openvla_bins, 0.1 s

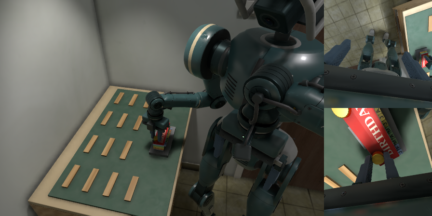R -26 131 1063, 2 77 63, 84 33 -42, 25. L 173 127 509, 1 77 64, -71 -44 55, 110. Base. Camera 862, -2 -77 -64

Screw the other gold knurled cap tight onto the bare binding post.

128 128 128 128 128 128 32 128 128 128 128 128 128 255 128 128 128
